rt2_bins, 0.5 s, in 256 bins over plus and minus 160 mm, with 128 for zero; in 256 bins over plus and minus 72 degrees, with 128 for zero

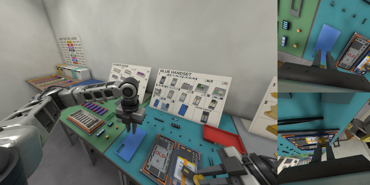R 333 -58 61, -19 66 -72, -96 -27 0, 14. L 357 222 84, 0 1 -100, 16 -99 -1, 17. Base. Camera 119 46 424, 77 45 -46, 50 -87 0

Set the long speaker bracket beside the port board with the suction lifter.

0 105 140 117 128 127 144 255 128 128 128 128 128 128 216 128 128 128
